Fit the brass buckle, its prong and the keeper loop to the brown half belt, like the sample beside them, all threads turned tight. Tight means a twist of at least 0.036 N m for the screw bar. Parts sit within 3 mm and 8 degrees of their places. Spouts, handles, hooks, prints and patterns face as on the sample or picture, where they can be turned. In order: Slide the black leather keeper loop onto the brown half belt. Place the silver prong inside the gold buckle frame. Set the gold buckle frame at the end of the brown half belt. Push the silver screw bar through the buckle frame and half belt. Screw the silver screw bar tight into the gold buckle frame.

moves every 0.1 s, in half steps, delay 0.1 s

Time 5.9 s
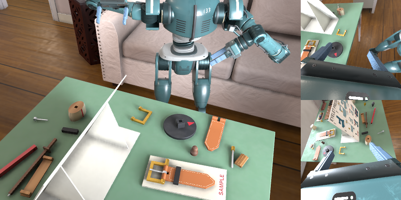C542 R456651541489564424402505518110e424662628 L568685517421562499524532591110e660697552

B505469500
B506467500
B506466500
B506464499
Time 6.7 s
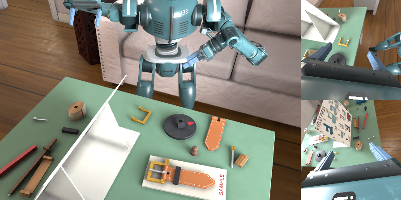C542 R425651537489564424402505518110e394662624 L538685512421562500525532591110e630697547

B506463499
B506464499
B505465500
B505466500
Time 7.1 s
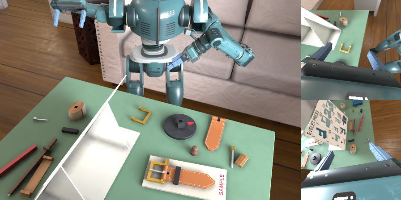C542 R409651534489564424402505519110e378662622 L522685509421562500525532591110e613697544

B505468500
B505471500
B504474500
B504477499
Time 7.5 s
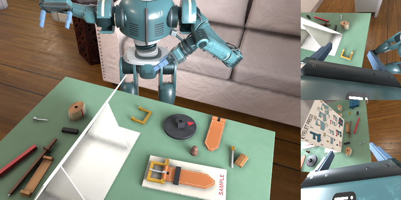C542 R395651532489564424402505519110e364662620 L507685507421562500525532591110e599697542

B503480499
B503484500
B502487500
B501491500
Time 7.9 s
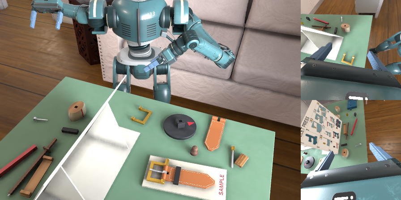C542 R385651531489564424402505519110e355662619 L498685506421562500525532591110e590697540

B501495500
hold
hold
hold
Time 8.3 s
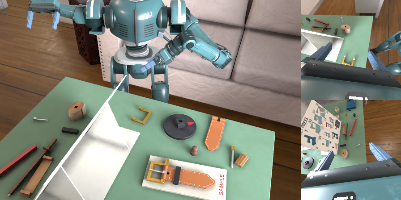C542 R383651530489564424402505519110e352662618 L496685505421562500525532591110e588697540

hold
hold
hold
R506514489503500499479 L517508495502492501469
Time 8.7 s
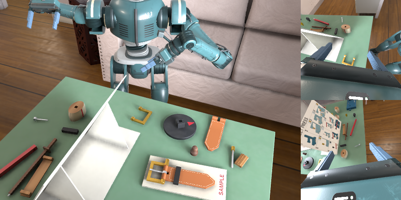C542 R383651530489564424402505519110e352662618 L496685505421562500525532591110e588697540

R512530474504500500500 L538518490504482501500
R518550456509500499500 L564530483508468503500
R526566441513500500500 L584540475511458506500
R532578431515500499500 L600546473511450506500
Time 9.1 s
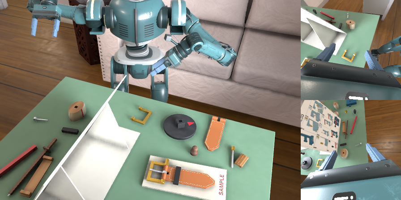C542 R386659523489568427402505519089e351662613 L506690503421561488508528596087e595698547

R531582426515500499500 L607550471511446504500
R532584424515500499500 L608552472513446505500
R532584424515500499500 L610552472512446507500
R532586424516500497500e519554407 L613554471512446507500
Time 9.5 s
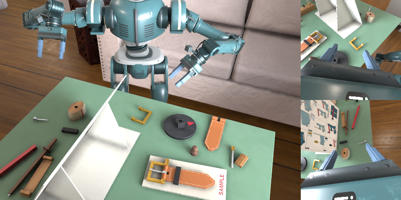C542 R393677507490576436402503519089e349671588 L529701497429559463468519593079e610696570

R531584426513500499500 L612554473513446505500
R532584424513500499500 L612552473511446504500
R532586424515500499500 L614552474511444504500
R530584424515498499500 L614552474513444505500
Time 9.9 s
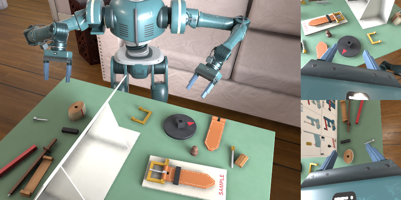C542 R400696490491583445402502520089e355683568 L554713491446561442433510573079e618679588

R530582424515498499500 L611552477512448507500
R529584428515500499500 L597552480509454505500
R527582433513500499500 L578550484508462503500
R519580454509500499500 L546548491506476502500
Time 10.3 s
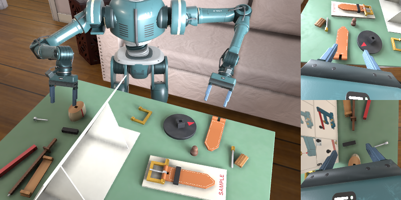C542 R407715474492590456402500519089e366692554 L577724486467565431410502544079e618665592

R510576474504500500500 L518544498502488501500
R502564490 L504536500
R500550496500500500500 L500524500500498500500
R498536499 L500512500
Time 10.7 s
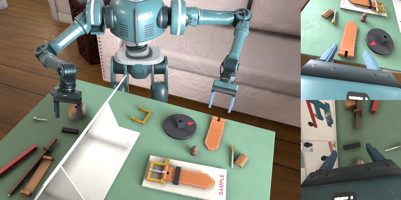C542 R409730469492591460402500519089e371698550 L581733485473565429407500536079e618670591

R498524499501500498500
R497512501 L500500500
R500502500500500500500
hold
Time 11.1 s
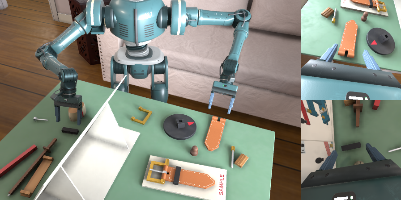C542 R409735468492591460402500520089e371700551 L581734485473565429407500536079e618672591

hold
hold
L503512497
L509526493
